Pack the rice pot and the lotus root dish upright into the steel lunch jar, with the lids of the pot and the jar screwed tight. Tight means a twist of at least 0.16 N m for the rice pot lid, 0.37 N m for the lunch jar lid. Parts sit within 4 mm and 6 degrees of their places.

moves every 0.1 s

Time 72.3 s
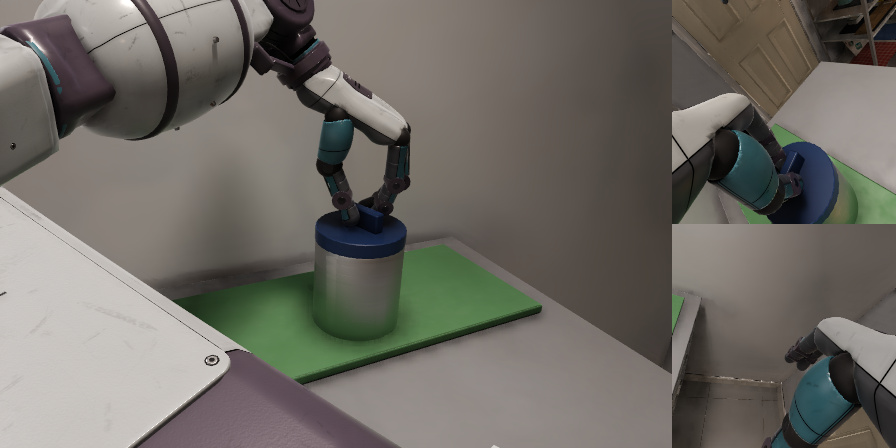C523 R650526394500600500498500600119t521486652i530630654m506630655e730547339 L515568415502600501400502497003t531456652i524428654m506439650e438531322

hold
hold
hold
hold
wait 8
L500514501499494503500t497482494i503516495
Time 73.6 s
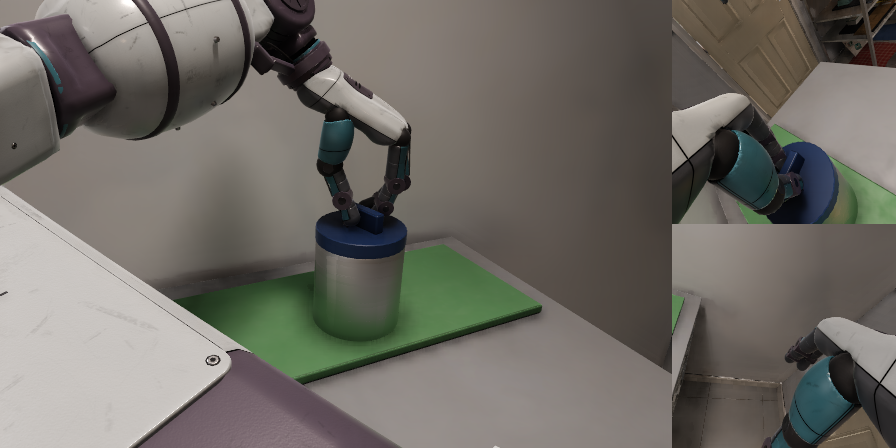C523 R650526394500600500498500600119t521486652i530630654m506630655e730547339 L515568415502600500400502496003t531456652i524428655m506439650e438531322

L501502502499487503500t500498500i500502500e496494492
L501499501499487502500t500501500i499500500m500499500
L500498500500490501500i499499500
L500493500501493501500t500500499i500499499m500498500
L501485500501495501500i500499500
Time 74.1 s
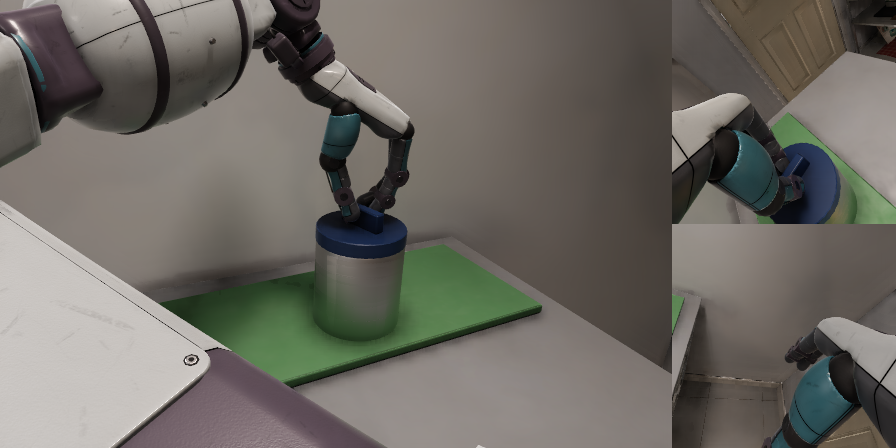C523 R649526395500600499498501600119t521486652i530630654m506630655e730547339 L515565416498600499403498476007t532459652i524427654m506437650e436529318

L502475499500495501500t500503500i499495500m500495500e501486497
L502468497500493500500t495508500i502491500m500488502
L502466488500490500500t493512501i502490499m500484503
L501468478500489500500t492513501i504489500m500481504
L501475468500489500500t495512501i502489500m500483503
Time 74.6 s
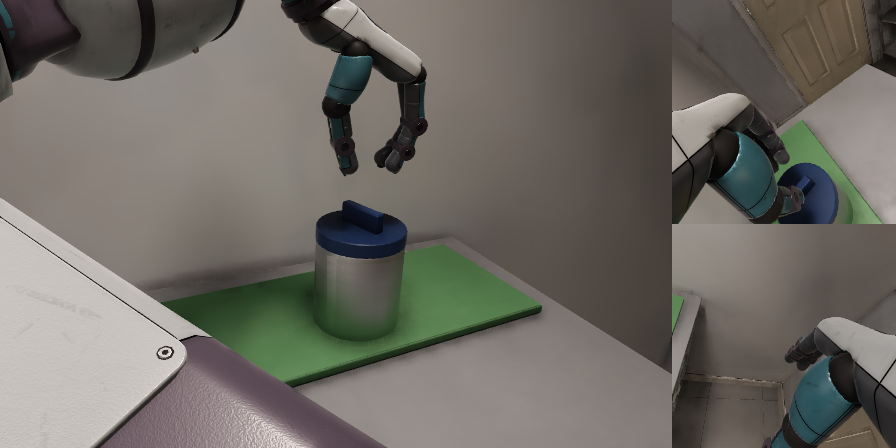C523 R649526395500600499498501600119t521486652i530630654m506630655e730547339 L515548409498600499408497460037t524472653i527414654m506417653e434523313

L501484462500490500500t497508500i503491500m500487501e485497468
L501492463500491500500t498504500i502495500e486502470
L502495468500492500500t499501500m500497500e488511477
L501498477499494500500t499500500
L500499485499496500500
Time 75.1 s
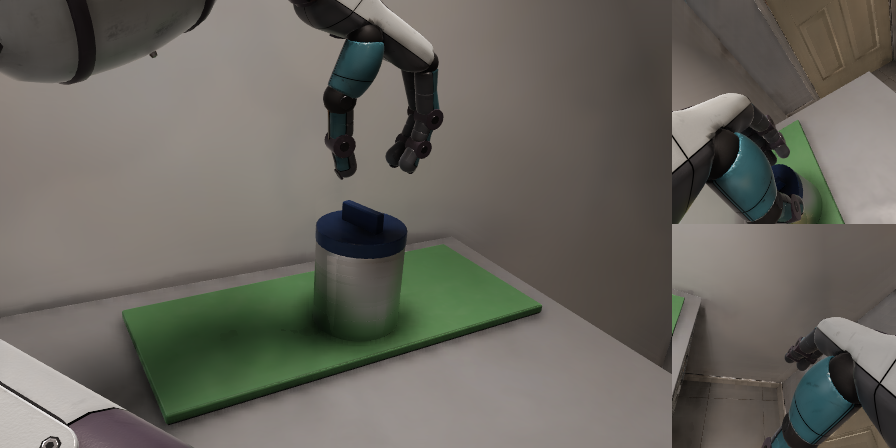C523 R649526395500600499498501600119t521486652i530630654m506630655e730547339 L516544393497600499415497448050t522478653i529407654m506407654e427525299

L500499493
hold
L501500500
hold
L500501500
hold
